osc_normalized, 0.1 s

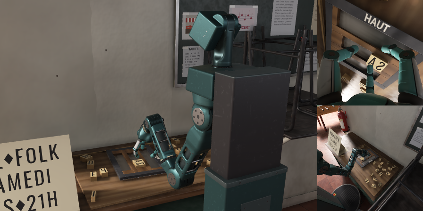R 562 33 78, 30 1 -96, -93 22 -29, 66, tips 0 -41 153, 36 21 153, -35 20 152. Base. Camera -847 669 765, 86 -43 -28, -45 -89 1

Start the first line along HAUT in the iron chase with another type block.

[-0.014, -0.156, 0.004, 0.083, 0.050, -0.090, 0.07, 0.000, 0.000, 0.000, 0.000, 0.000, 0.000, 0.000, 0.000, 0.000, 0.000, 0.000, 0.000]
